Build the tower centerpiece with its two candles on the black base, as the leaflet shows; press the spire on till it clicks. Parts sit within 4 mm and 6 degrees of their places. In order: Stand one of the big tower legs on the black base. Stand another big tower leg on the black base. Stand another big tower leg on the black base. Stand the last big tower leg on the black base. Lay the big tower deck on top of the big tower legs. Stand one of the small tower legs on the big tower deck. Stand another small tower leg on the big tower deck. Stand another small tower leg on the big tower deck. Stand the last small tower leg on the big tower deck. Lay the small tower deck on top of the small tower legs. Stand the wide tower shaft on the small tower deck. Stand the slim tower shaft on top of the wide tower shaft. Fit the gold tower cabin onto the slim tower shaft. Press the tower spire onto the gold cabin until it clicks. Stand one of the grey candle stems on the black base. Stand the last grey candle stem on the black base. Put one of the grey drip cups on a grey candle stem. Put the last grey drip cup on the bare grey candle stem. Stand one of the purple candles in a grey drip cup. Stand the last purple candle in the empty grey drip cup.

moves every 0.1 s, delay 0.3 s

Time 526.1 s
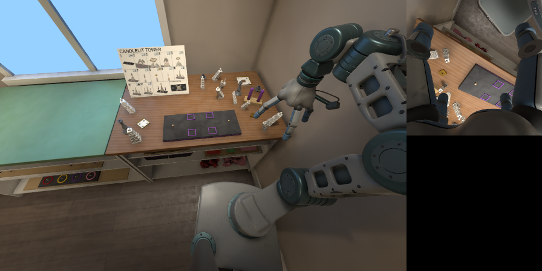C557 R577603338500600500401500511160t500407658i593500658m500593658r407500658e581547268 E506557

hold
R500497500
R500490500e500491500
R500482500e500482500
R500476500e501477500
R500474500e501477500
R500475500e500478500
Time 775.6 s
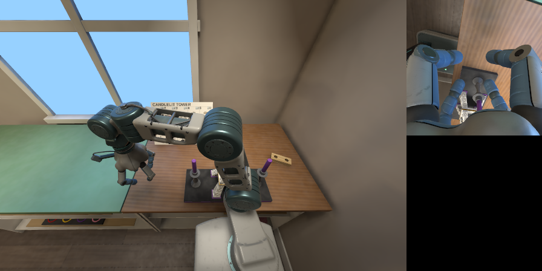C545 R439623319500600500551500586059t500461657i539500657m500539657r461500657e510556305 E500545

done
